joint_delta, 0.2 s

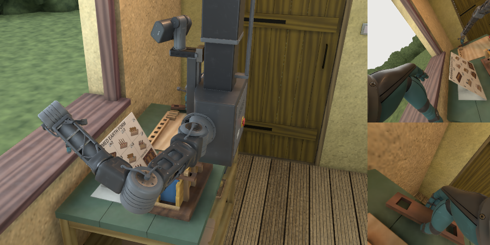R joints 64 81 -107 50 75 -28 78, 376 -873 31, 15 1 -99, 15 -99 1, 38, tips 15 19 124, 24 72 126, 7 72 125, -10 41 57. L joints 95 85 -73 107 128 -68 -37, 470 329 433, 13 -23 -97, -48 84 -26, 96, tips 15 12 123, 21 -106 124, 4 -106 125, -13 -107 122. Torso joints 398. Base. Camera -248 1332 1104, 25 -85 -46, -96 -28 0

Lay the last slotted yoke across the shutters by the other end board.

R534541526549466457492485t502521495i499489498m500489497r500500499 B500500500
